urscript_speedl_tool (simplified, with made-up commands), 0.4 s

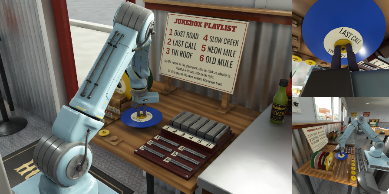R -42 596 1068, 0 100 0, 100 0 5, 13. Base. Camera 647, -1 44 90, 100 3 0

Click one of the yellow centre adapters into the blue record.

speedl(in_tool([0.006, 0.001, -0.002, -0.01, -0.01, 0.81]), a=5)
rq_move(255)
set_base([0.000, 0.000, 0.000])
